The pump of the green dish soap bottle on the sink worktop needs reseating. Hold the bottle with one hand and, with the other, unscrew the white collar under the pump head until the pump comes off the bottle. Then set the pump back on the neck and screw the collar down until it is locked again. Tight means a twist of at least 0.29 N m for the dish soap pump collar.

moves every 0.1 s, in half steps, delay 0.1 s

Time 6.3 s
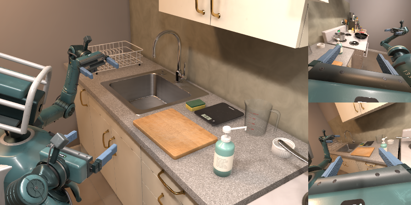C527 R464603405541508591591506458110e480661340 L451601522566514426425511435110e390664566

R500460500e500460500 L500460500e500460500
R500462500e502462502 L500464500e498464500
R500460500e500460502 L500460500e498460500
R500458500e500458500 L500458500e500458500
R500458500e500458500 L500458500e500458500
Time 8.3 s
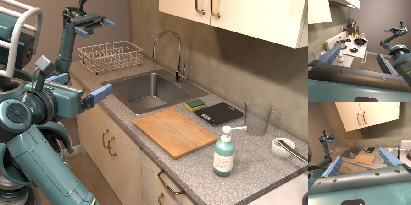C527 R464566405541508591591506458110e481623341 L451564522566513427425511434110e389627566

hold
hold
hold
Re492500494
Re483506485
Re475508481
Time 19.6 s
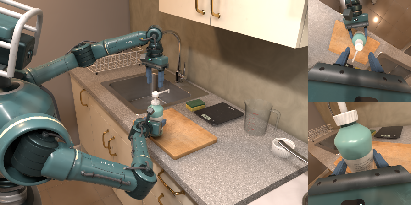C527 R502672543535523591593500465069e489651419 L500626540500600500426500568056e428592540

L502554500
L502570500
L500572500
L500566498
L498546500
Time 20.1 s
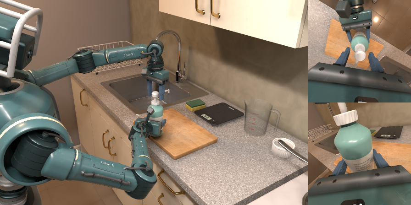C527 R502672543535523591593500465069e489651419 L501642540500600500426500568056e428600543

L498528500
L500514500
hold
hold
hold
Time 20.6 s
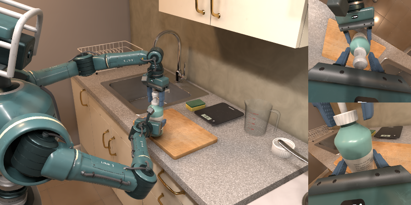C527 R502672543535523591593500464069e489651419 L501648540500600500426500568056e427604544

hold
hold
L498498498
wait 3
L500498500500500500488
hold
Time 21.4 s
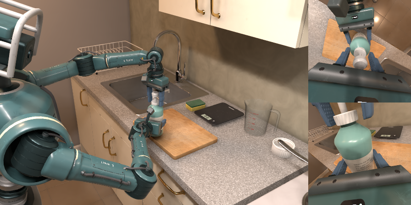C527 R502672543535523591593500465069e489651419 L501648540500600500426500568056e427604544

L498500500
hold
L498500500500500500460
L500500500500500500460
L500500498500500500465
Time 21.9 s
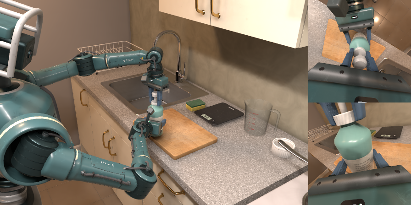C527 R502672543535523591593500465069e489651419 L501648540500600500426500568034e427604544

hold
L500498498500492500500
L500498500500474500500
L500498500500448500500
L500500500500426500500
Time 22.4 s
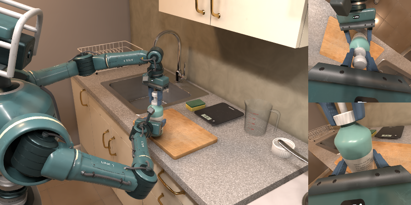C527 R501672543533523592594501466069e489651419 L501647540500600500419500558034e427604544

L500500500502408498500
L500498500502396500500
L500498500502390500500
L500498500502390498500
R500498498500500498500 L498498500502388498500
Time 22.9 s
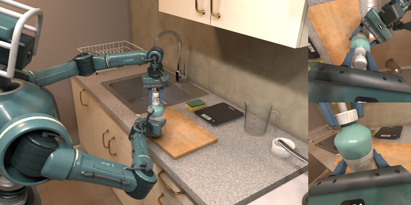C527 R502672543535523591593500464069e489651419 L501647540500600500404500471034e427604544

L500500500502390498500
L500500500502390500500
L500498500502388500500
L500498500502388500500
L498498500502390500500
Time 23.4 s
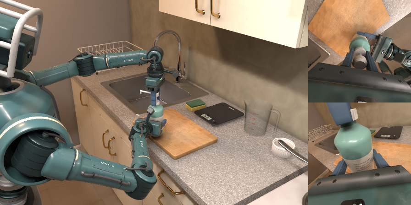C527 R502672543535522591593500465069e489652419 L501647540500600499476499403034e427604544

L500498500502388500500
L500498500502390500500
L500498500502390500500
L498498500502388500500
L498498500502388500500
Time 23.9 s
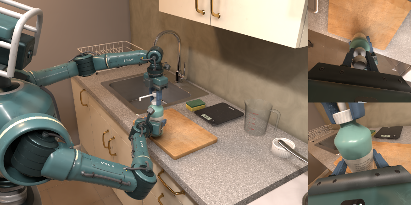C527 R502672543535522591593500465069e489652419 L501647540500600499571499430034e427604544

L500500500502388500500
L500498500502390502500
L500496500502390502500
L498494500502388500500
L498494500502388500500
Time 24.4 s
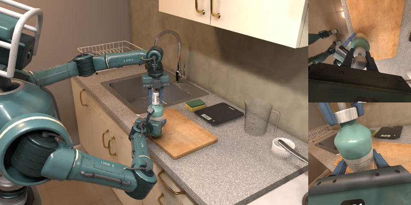C527 R502672543534523591594500465069e489652419 L501647540500600499596500527034e427605544

L498494500502402502500
L500494500502424502500
L500494500500450502500
L498496500500478500500
hold
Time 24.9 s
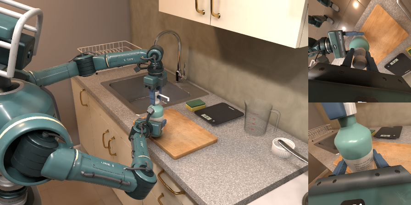C527 R502672543535523591593500464069e489652419 L501646540500600500556500583034e427604544

L498500500500500500500
hold
L500500498
R498496500 L500494498
L500484500
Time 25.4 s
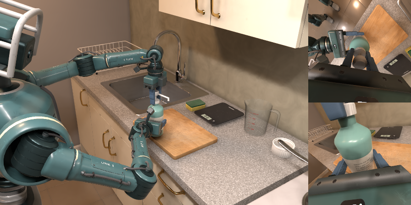C527 R502672543535523591593500464069e489652419 L501646540500600500555500583034e427604544

L500472500
L500462500
L498460498
L498466500
L500478500
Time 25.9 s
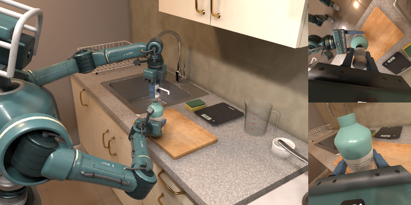C527 R502672543535523591593500464069e489652419 L501637540500600500556500583034e428600543

hold
L500496498
hold
hold
hold
L498510498
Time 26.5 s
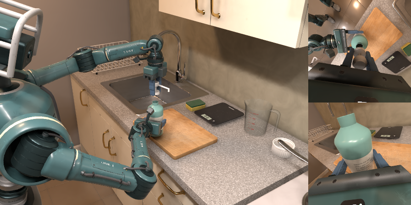C527 R502672543535523591593500464069e489652419 L501635540500600500556500583034e428599542

L498522498
L498532500
L500534500
L500530500
L498524500
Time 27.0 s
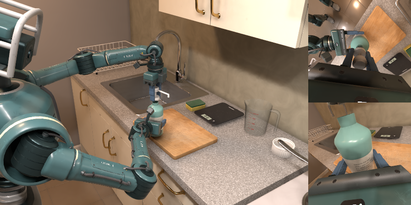C527 R502672543535523591593500464069e489652419 L501642539500600500556500583034e427602543

L498518500
L500512500
L500508498
L500508498
hold
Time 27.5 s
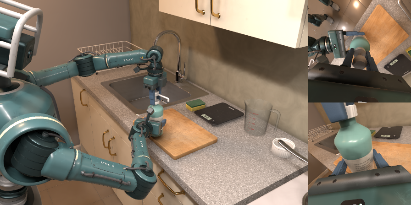C527 R502672543535523591593500464069e489651419 L501646539500600500556500583034e427604544

L498502500
hold
hold
L500500500500524502500
L500500500500550502500
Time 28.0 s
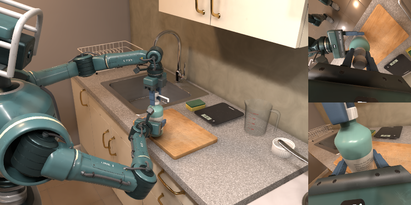C527 R502672543535523591593500464069e489652419 L501647540500600500557500582034e427605544

L498500498500574500500
L498500500500594500500
L498500500500602502500
L500500500500604502500
L500500500500604500500
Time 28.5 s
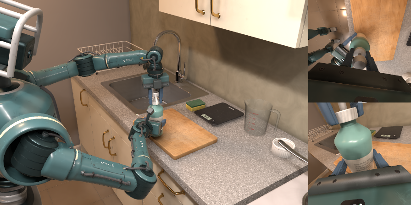C527 R502672543535523591593500464069e489651419 L501647540500600500599500516034e427604544

L498500500500604500500
L498500500500604502500
L500500500500606502500
L500500500500606502500
L498500500500604500500
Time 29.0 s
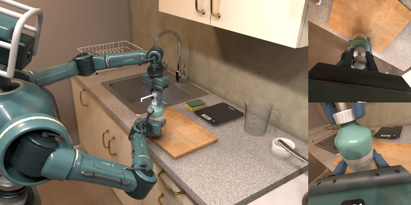C527 R502672543535523591593500464069e489651419 L501647540500600500568500427034e427604544

L498500500500604500500
L498500500500606500500
L500500500500604502500
L500500500500604502500
L500500500500604500500
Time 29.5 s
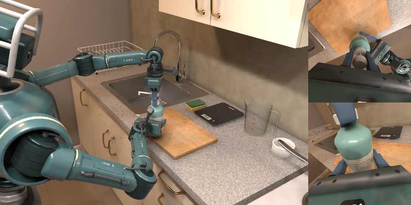C527 R502672543535523591593500464069e489652419 L501647540500600500477500403034e427604544

L498500500500604500500
L498500500500604500500
L500500500500604502500
L500500500500604502500
L500500500500602500500
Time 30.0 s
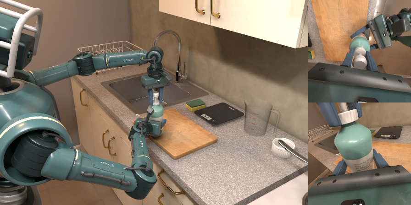C527 R502672543535523591593500464069e489652419 L501647540500600500406500465034e427604544

L498500500500592500500
L500500500500580500500
L500500500500564502500
L500500500500550502500
L498500500500542500500
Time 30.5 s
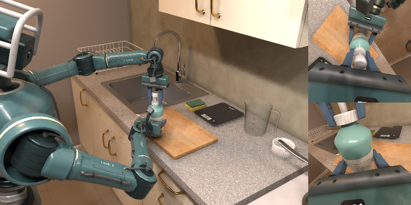C527 R502672543535523591593500464069e489651419 L501648540500600500407500537034e427603544

L498500500502532500500
L498500500502520500500
hold
hold
L500498500500504500522
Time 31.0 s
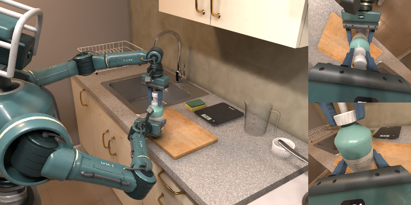C527 R502672543536523590593500463069e489652419 L501648540500600500415500553034e427603544

hold
hold
L498498500
L498496500
L500494500
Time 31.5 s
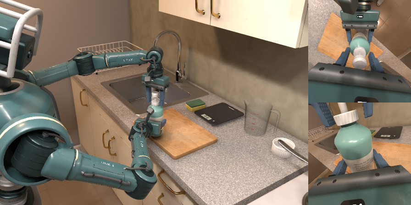C527 R502672543535523591594500465069e489651419 L501647540500600500416500554056e427603544

L500484498
L500472498
L500452500
L498436500
R502498496 L496430498502500496500
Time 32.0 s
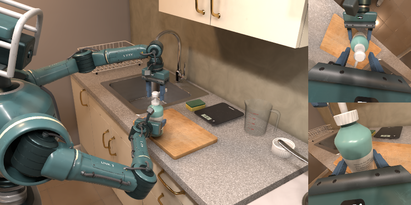C527 R502672543535523591593500464069e489651419 L501639540500600500416500554056e427600543

R508498492 L492434496504500492500
R515496487500502500500 L480444493505500484500
R523496481502504500500 L466456489507500476500
R529496473502506500500 L455468486509500474500
R537498465500508500500 L453478484509500474500
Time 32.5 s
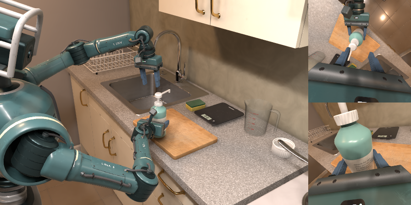C527 R506672540536522590593500463069e490651416 L495624538515599505417509555056e420593549

R548496458500510500500 L463488486507500478500
R556496452500510500500 L474494489505500484500
R564498445500512500500 L486496493502500492500
R571496439502514498500
R579498431502516498500
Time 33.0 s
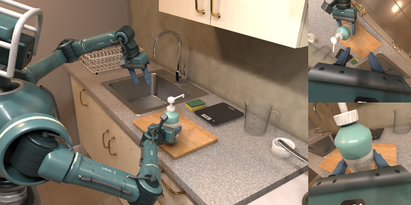C527 R520672527545523586589500454069e493650406 L488621535529595510419519555056e408594559

R585498425500516500500
R591498420500516500500
R593496416500518500500
R594498414500518500500
R593496416500518500500
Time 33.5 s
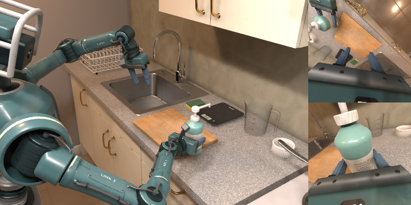C527 R544672506558523578580500440069e495648392 L488621535529595510419519555056e408594559

R587500423500518500500
R575500435500516500500
R560508446500512500500
R548512456500510498500
R531524469500506498500
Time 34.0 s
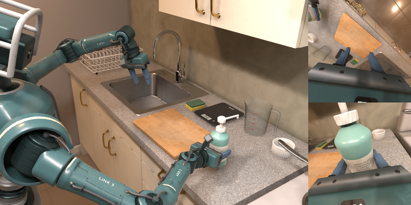C527 R565673487568523569571500430069e496645384 L488621535529595510419519555056e408594559

R517532483500504500500
R506528494
R502520498
R500510498
R498506500
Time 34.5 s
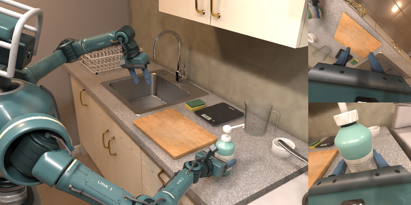C527 R569681484570523568569500428069e493650384 L488621535529595510419519555056e408594559

hold
hold
hold
hold
hold
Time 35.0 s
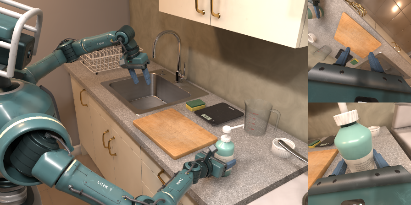C527 R569681484570523567569499428069e493651385 L488621535529595510419519555056e408594559

L500502500
hold
hold
hold
R498504500502500500534
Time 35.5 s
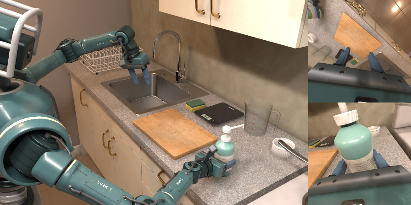C527 R569681484570523567569499428069e493651385 L488622535529595510419519555056e408594559

R498502498
R500500498
hold
hold
R496500498
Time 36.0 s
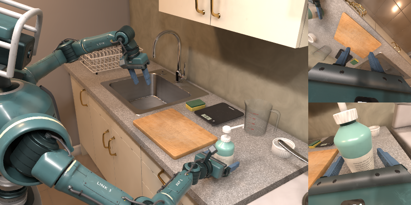C527 R569681484570522568569500428103e492651384 L488622535529595510419519555056e408594559

R490498492
R483494483
R469486469
R456480456
R446476448
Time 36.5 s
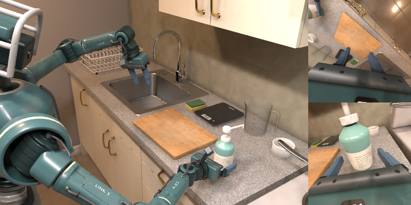C527 R563679479570522568569500428103e491651378 L488622535529595510419519555056e408594559

R444470446
R448468450
R454470456
R461476464
R469480471
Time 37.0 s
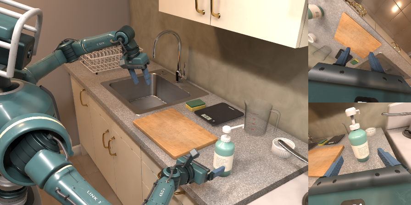C527 R549671465570522567569500428103e487644360 L488622535529595510419519555056e408594559

R481486481
R488492490
R496496496
hold
hold
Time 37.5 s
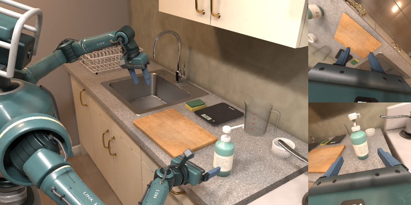C527 R545669461570522568569500428103e485640354 L488622535529595510419519555056e408594559

hold
hold
hold
hold
hold
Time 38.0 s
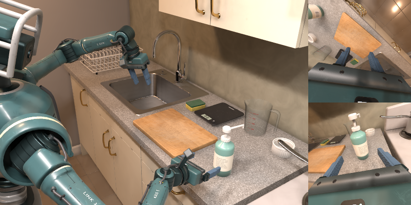C527 R545669461570522568569500428103e485640354 L488622535529595510419519555056e408594559

hold
hold
hold
hold
hold
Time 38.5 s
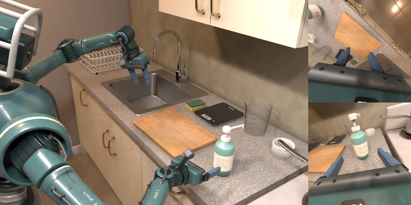C527 R545669461570522568569500428103e485640354 L488622535529595510419519555056e408594559

done
